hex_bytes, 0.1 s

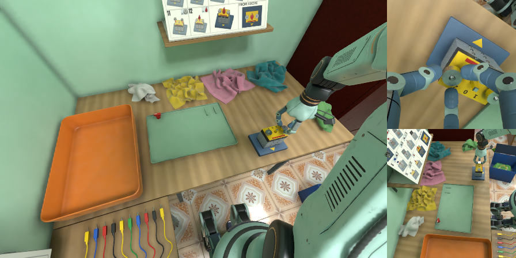R 378 512 363, 0 100 0, -96 0 -27, 27, tips 0 -21 147, 18 11 146, -19 10 146. Base. Camera 633, 0 83 56, 100 0 0

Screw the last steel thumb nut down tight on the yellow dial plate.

8018018187FE7FF592D428008208007EA7F280081A7F2800800800800
